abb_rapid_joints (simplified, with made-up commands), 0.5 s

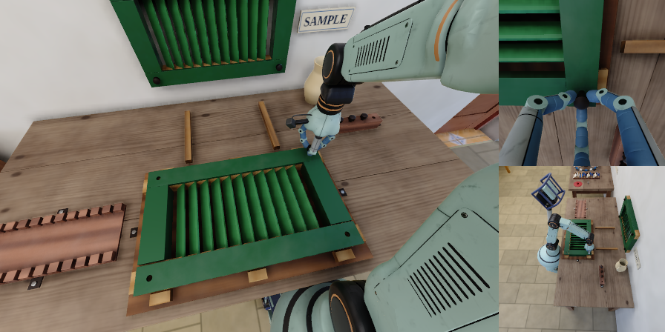R joints 10 0 113 2 57 19, 366 -62 76, -1 0 -100, 86 -50 -1, 18, tips 0 -18 146, 15 8 146, -15 8 145. Torso joints 194. Base. Head -11 56. Camera 46 196 518, 55 -11 -83, -19 -98 0
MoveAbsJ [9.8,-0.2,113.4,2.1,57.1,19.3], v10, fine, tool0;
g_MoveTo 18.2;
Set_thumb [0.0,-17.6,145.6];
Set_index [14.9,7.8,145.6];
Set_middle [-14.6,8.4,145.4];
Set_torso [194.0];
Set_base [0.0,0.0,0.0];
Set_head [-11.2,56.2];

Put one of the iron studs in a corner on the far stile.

MoveAbsJ [9.7,0.9,114.8,2.1,54.7,19.3], v30, fine, tool0;
g_MoveTo 3.6;
Set_thumb [0.0,-2.6,138.3];
Set_index [-3.5,-3.7,134.6];
Set_middle [3.4,-2.6,134.4];
